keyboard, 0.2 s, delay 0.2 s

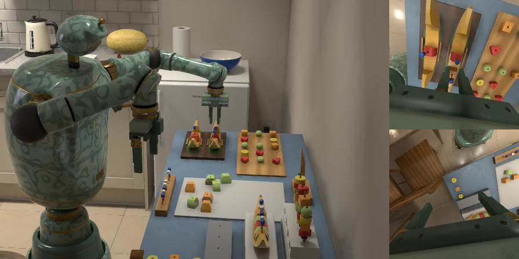R -123 591 1289, 0 100 0, 25 0 97, 110. L 89 795 2120, -1 100 2, 100 1 -8, 20. Base. Camera 1721, 0 37 93, 100 -1 0

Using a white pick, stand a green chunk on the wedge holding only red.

L> a18 r4 s45 z6
